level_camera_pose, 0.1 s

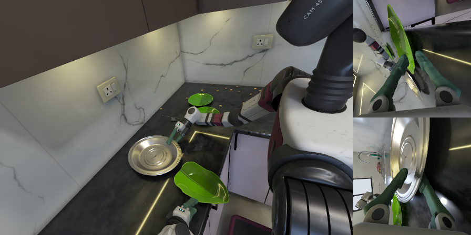R -127 614 622, -69 46 -55, 36 89 29, 22. L -36 598 273, 36 57 74, -25 82 -52, 18. Camera 642, -9 58 81, 99 15 0
R468653405431546445536589529022 L491649318536557574475582448018

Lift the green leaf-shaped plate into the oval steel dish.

R469653406430544444534590528022
